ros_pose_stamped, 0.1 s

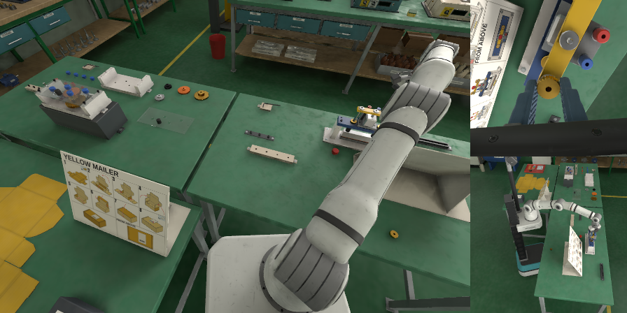R 608 -504 217, 0 0 -100, 99 13 0, 26. Base. Head -2 53. Camera -3 147 764, 60 -2 -80, -4 -100 0
pose: {position: {x: 0.6082, y: -0.5042, z: 0.2172}, orientation: {x: 0.661, y: 0.750, z: 0.000, w: 0.002}}
gripper: {position: 0.0255}
base: {forward: 0.0000, left: 0.0000, turn_left: 0.000}
head: {pan: -0.036, tilt: 0.932}

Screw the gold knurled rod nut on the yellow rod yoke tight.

pose: {position: {x: 0.6084, y: -0.5031, z: 0.2170}, orientation: {x: 0.833, y: 0.553, z: -0.001, w: 0.002}}
gripper: {position: 0.0000}
head: {pan: -0.034, tilt: 0.932}
